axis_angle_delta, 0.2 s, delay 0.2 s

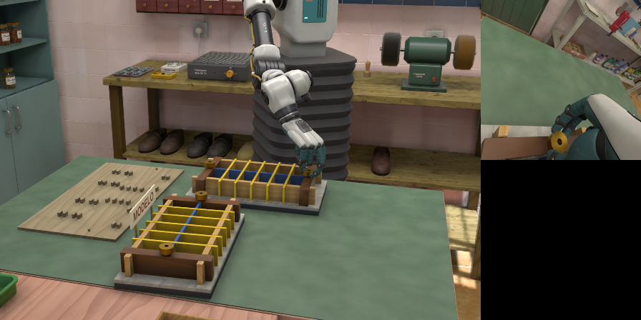R 635 -227 84, 0 0 -100, 86 50 0, 20, tips 16 30 124, 24 64 125, 7 66 125, -10 40 63, -21 40 56. Base. Camera 2013 -785 640, -91 25 -34, 26 97 0

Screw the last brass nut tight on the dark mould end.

position: 0.0 0.0 0.0; rotation: 0.04 0.04 -1.00 1.5; gripper: 0.5; thumb: 0.0 1.6 -0.5; index: -0.2 -0.9 -0.3; middle: -0.1 -0.9 -0.3; ring: 0.0 0.0 -0.4; little: 0.0 0.1 -0.4
base: 0.0 0.0 0.0
